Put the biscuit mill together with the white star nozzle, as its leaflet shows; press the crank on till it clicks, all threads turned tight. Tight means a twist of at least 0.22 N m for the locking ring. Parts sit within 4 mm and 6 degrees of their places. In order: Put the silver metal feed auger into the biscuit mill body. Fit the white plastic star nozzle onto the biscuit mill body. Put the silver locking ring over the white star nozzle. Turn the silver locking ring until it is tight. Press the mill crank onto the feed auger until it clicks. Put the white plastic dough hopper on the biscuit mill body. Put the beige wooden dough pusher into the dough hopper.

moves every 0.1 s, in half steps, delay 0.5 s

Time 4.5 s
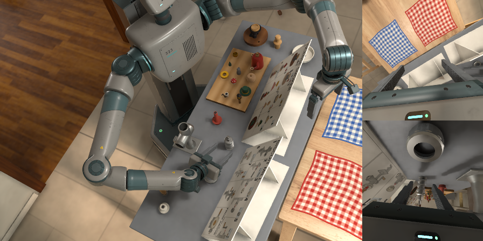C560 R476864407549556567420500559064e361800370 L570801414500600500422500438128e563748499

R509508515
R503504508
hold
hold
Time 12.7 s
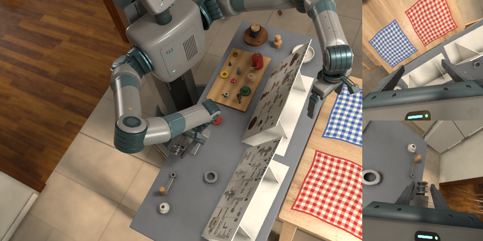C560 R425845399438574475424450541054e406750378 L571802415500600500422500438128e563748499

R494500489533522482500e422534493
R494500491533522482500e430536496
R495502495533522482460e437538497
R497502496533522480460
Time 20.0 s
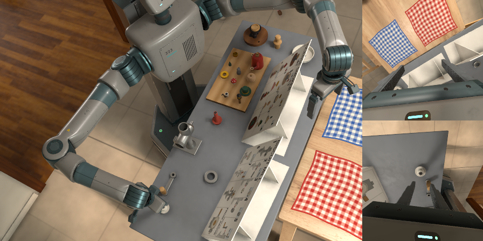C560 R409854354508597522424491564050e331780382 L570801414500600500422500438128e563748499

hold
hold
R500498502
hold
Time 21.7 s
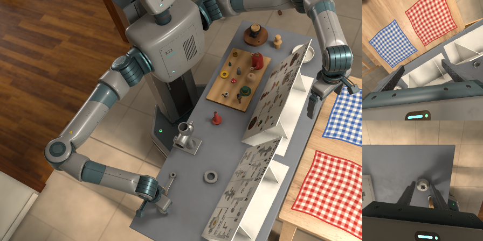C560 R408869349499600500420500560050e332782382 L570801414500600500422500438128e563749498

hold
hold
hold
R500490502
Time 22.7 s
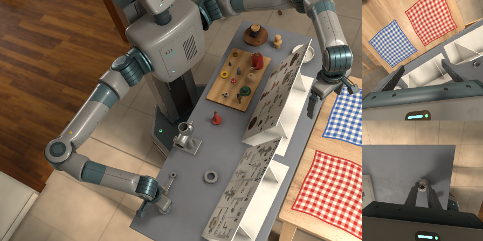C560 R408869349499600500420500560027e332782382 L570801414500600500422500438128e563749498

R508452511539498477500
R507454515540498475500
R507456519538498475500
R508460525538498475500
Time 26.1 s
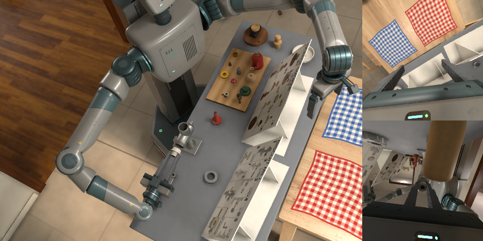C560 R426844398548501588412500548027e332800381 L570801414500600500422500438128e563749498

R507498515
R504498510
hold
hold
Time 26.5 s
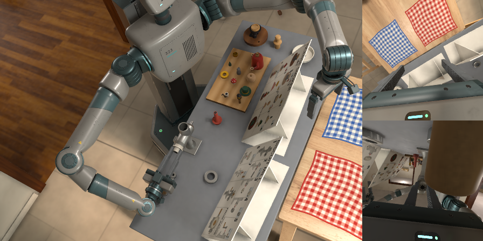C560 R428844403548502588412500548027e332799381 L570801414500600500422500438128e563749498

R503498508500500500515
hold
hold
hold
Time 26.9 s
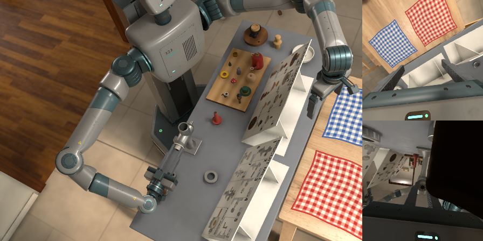C560 R429844405548502588412500548027e332800381 L570801414500600500422500438128e563748498

hold
hold
R498498498
R492498489
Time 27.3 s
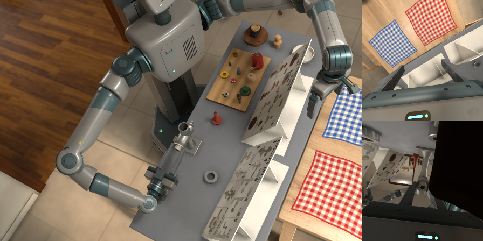C560 R430844406548502588412500548042e332800381 L570801414500600500422500438128e563749499

R486498476
R480498467498500502500
R483500471489500506500
R489504482478500512500
R494506491468502516500
R495506495463502521500e479466510
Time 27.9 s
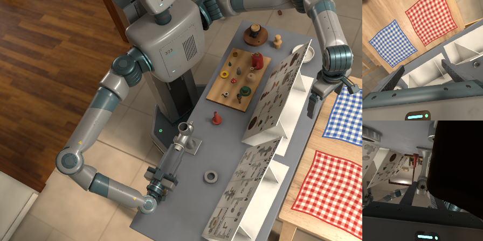C560 R429844404548502588412500548042e332800381 L571801415500600500422500438128e563748499

R493508493461502521500
R492508491459502521504
R492510489459502521500
R492508489459502523500
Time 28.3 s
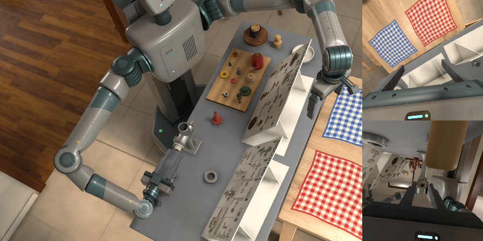C560 R426844399548511587412500548042e331798382 L570801414500600500422500438128e563749498

R490508488459502523500
R489506486459500523500
R489506484459500523500
R489506484459500523500
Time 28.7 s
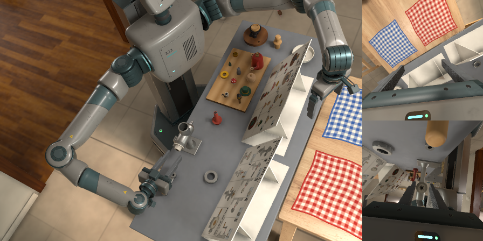C560 R425846398546537581413500549046e326793385 L570801414500600500422500438128e563749498

R489508484459500521500
R489508484459498521500
R489508484459498523500e515474491
R489506484459498523500e515470491
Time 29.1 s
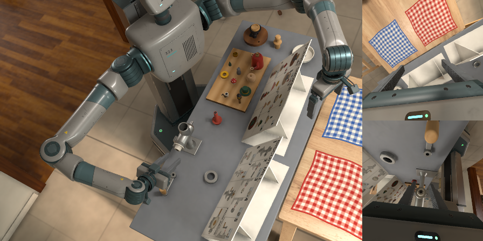C560 R423848395539562568413500550046e322790387 L570801414500600500422500438128e563749498

R489506484459498523500
R489506484459498523500
R489506484459498523500
R491506485459496523500
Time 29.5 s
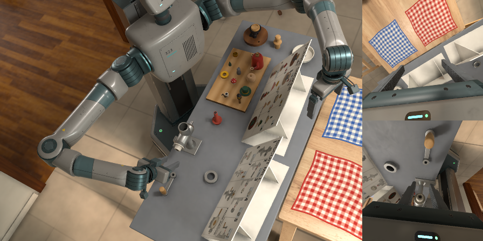C560 R421850392529581550413501549046e322787388 L570801414500600500422500438128e563749498

R492504487461496523500
R494504489463498521500
R495508493472498515500
R497512496481498509500
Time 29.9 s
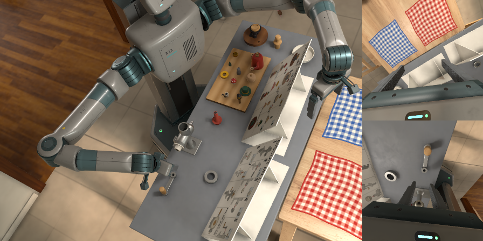C560 R419851388516594529412500548046e324782386 L570801414500600500422500438128e563749498

R498514500
R498512502496500503500
R500508502
hold
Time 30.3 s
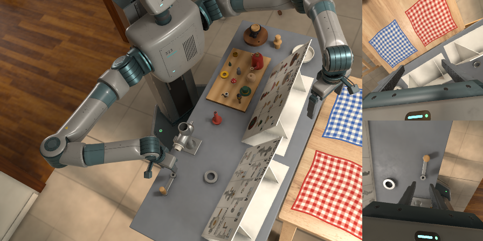C560 R418853386503600506412500547046e330778383 L571801414500600500422500438128e563749498

hold
hold
R501504504
R499514504
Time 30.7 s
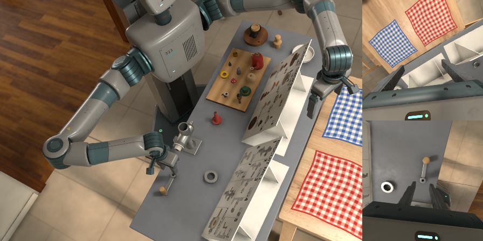C560 R417855385500600500411500546046e333777382 L570801414500600500422500438128e563749498

R499532504
R498548502
R500558502e508514490
R500562502e510514490
R500554502
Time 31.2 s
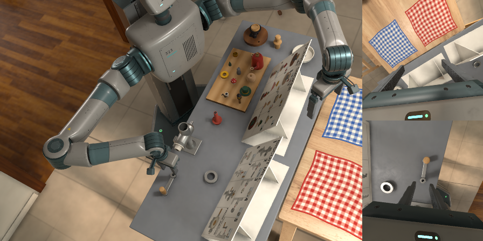C560 R418856385500600500411500546046e334777381 L570801414500600500422500438128e563749498

R499548504
R500532502
R501520504
R500508502
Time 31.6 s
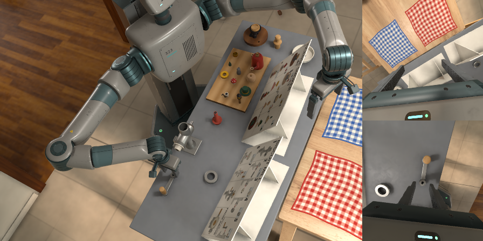C560 R418865385500600500411500546046e334780381 L570801414500600500422500438128e563749498

hold
hold
R500498502498500500460
R500498502498500500460
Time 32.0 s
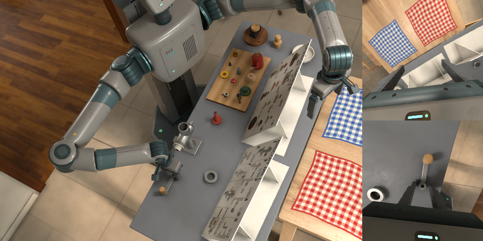C560 R417873385500600500411500546046e336782379 L570801414500600500422500438128e563748498

R500498502500500500460
hold
hold
hold
R501498504498500500469
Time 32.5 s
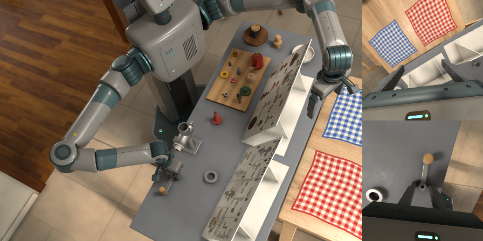C560 R417874385500600500411500546046e336783379 L570801414500600500422500438128e563748498

hold
hold
hold
hold
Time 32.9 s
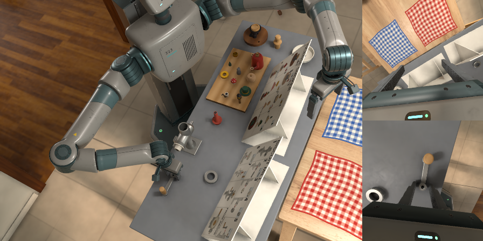C560 R417874385500600500411500546031e336783379 L570801414500600500422500438128e563748498

hold
R500492502
R500484502
R500470502
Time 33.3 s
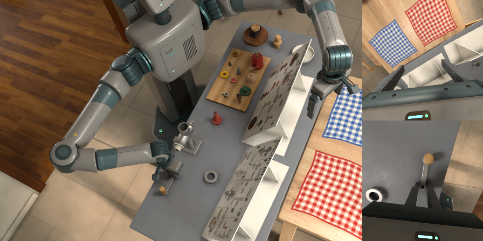C560 R418874386500600500411500546025e336783379 L570801414500600500422500438128e563748498

R500460500
R512460488500498498500
R526466473
R544470452500498498500e540476483
R558472435e557474476
R570474421498500498500e573472473
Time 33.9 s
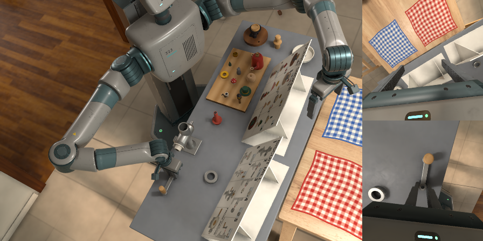C560 R418871385500600499411500546025e336782379 L570801414500600500422500438128e563748498

R575480416e580478472
R575490416e580488472
R571496419498500500500e583492474
R559500431e575498477
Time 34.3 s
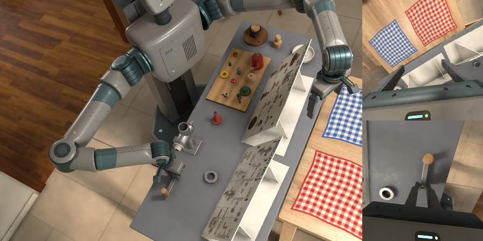C560 R423865380501600500411501545025e338780379 L570801414500600500422500438128e563748498

R546504447e562500483
R529508467498500500500
R515514483
R505514495
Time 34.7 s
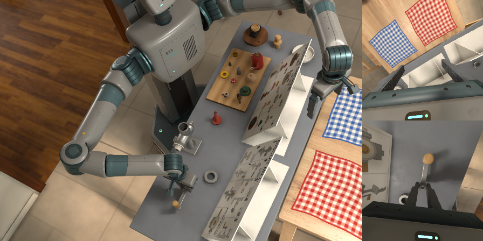C560 R436863365501600500411501545025e351776374 L571801414500600500422500438128e563749498

R502512500500500500500
R500506502
hold
hold
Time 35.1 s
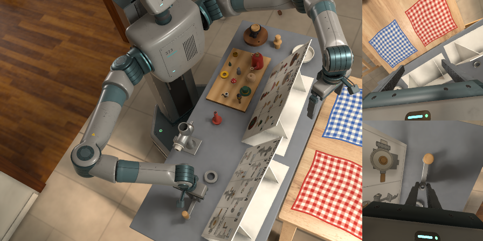C560 R443864355500600500411500545025e361775371 L571802414500600500422500438128e563748499

hold
R498508502
R498518502
R498530502
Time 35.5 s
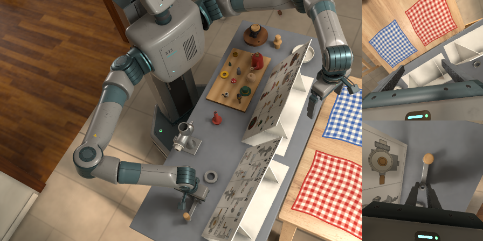C560 R444866355500600500411500545025e363776371 L570801414500600500422500438128e563748499

R500534502
R500530502
R500520502
hold
R498502502500500500518
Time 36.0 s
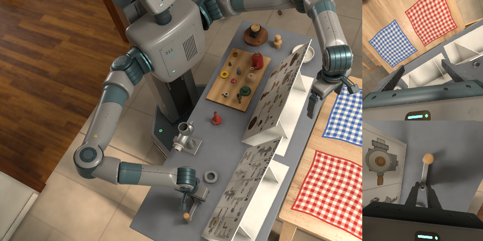C560 R444868355500600500411500545025e363777370 L570801414500600500422500438128e563748499

hold
hold
hold
hold
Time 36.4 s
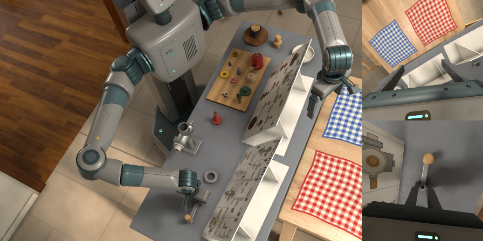C560 R444874355500600500411500545025e364780370 L571801414500600500422500438128e563748499

R500496502
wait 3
R500492502 L496492511
R500482502 L489486520
R501468504 L478472538502498498500
R501456506498500500500 L467460554
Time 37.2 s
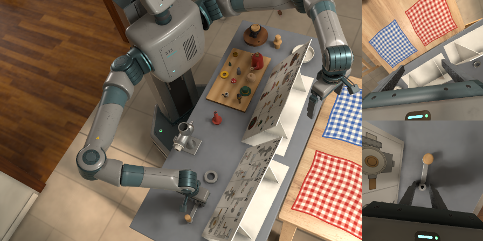C560 R444874355500600500411500545043e364780370 L571801414500600500422500438128e563748499

R511456516496498501500e513474502 L453446569502498500500
R524462534494494501500 L442440577502498500500e506462558
R542466558492490501500 L437442584e504460560
R554466576492488501537 L433446585500500502500e505462562
R562464589494488501500 L435452584e507472564
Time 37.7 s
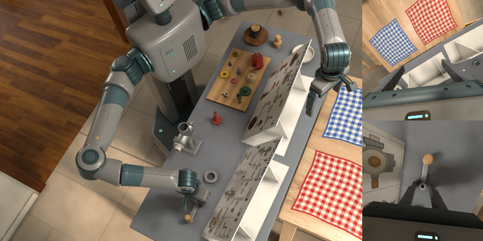C560 R444872355500600500411500545043e363779370 L569800417500600501422501438128e564747501

R563464597496488501500 L441460581499502504500e507478562
R563464597496488501500 L450468574
R561468593498488500500 L460478562498502502500
R554474580498488500500 L471484544
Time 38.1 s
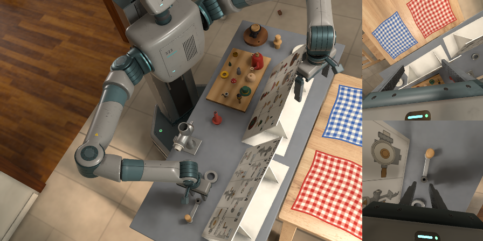C560 R447865360500600497410501543043e366774370 L559790429502600501423502437128e566740512

R546484565500488500500 L480490528
R534490545500488500500 L488494514
R523496528
R511498516502496500500 L496498503
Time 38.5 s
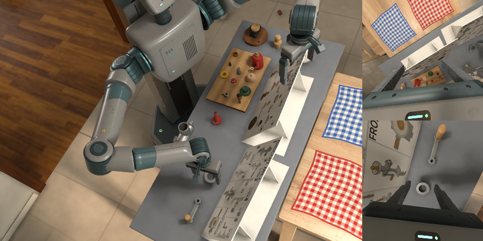C560 R458859376500600493407502536080e377769370 L549783443501600500422501437128e567735524

R503498508502498500500
hold
hold
hold
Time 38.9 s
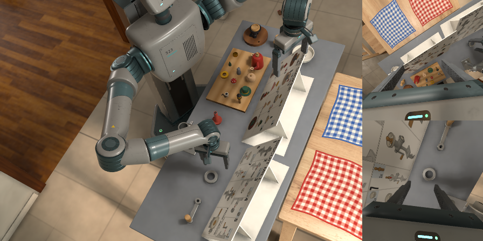C560 R467856388500600492404502529080e388766370 L545781449500600499422500438128e567734529

hold
L498498502
L497496505
hold
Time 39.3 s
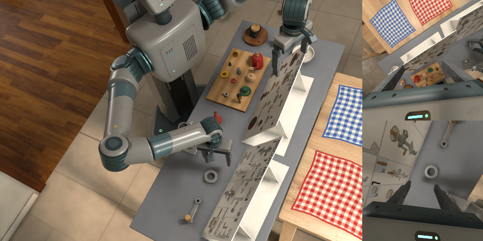C560 R469855390500600493404502527080e390765371 L545781449500600500422500438128e567734529

hold
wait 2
B500498501
B499491506
B497481512
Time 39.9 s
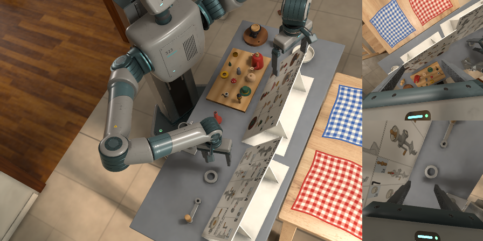C560 R469856390500600493404502527080e390766371 L545781450500600500422500438128e567734529

B496470518
B495460523
B494452529
B493446534
B493440537
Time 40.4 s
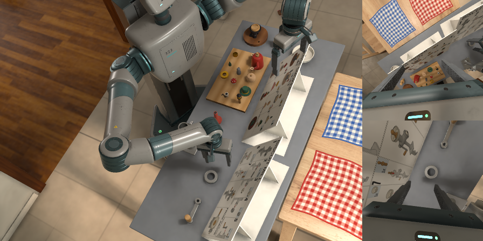C560 R469855389500600493403502525080e390766369 L544781450500600500422500437128e566734529

B493435539
B493433541
B493432542
B493433541
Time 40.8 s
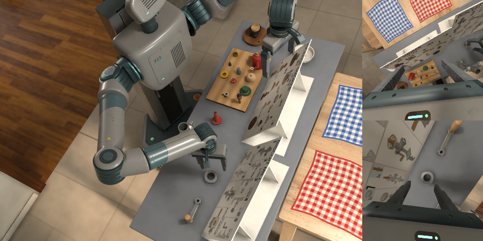C560 R463855383501600493402502518080e387766359 L533780450500600500427500431128e551734531

B493435540
B493439537
B493444534
B494451530
